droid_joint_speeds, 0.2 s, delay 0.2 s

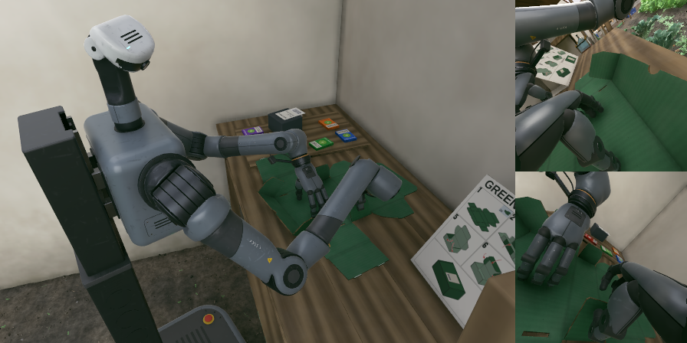R joints 26 26 -6 92 66 -77 -44, 625 -174 874, 11 20 -97, 45 86 23, 20, tips 18 21 107, 26 71 108, 6 44 74, -13 40 66. L joints 40 20 -44 94 66 -74 -37, 512 -76 838, 1 -1 -100, 7 100 -1, 83, tips 17 3 124, 28 -96 125, 6 -97 124, -17 -97 121. Torso joints 636. Base. Camera -70 -776 1613, 41 71 -57, 84 -53 -6

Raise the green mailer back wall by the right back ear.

[0.09, 0.03, -0.08, -0.12, -0.10, -0.01, 0.00, 0.80, -0.003, -0.040, 0.012, 0.002, 0.036, 0.019, 0.000, 0.000, 0.008, 0.000, 0.000, 0.007, 0.00, 0.00, -0.01, 0.01, -0.01, 0.00, 0.01, 0.17, 0.000, 0.000, 0.000, 0.000, 0.000, 0.000, 0.000, 0.000, 0.000, 0.000, 0.000, 0.000, 0.000, 0.000, 0.000, 0.00]
